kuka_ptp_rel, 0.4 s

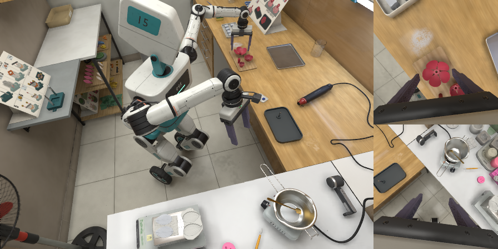R joints 136 22 -110 81 -62 89 61, 515 -116 279, 26 -4 -96, -14 -99 0, 86. L joints 47 116 -67 77 111 -78 -111, 189 724 54, 0 0 -100, 96 28 0, 106. Torso joints 203. Base. Camera 639 -584 990, -39 46 -80, 85 51 -12

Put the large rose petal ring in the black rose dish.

L: PTP_REL {A1 0.34, A2 -0.54, A3 -2.11, A4 0.35, A5 0.06, A6 2.01, A7 0.08}
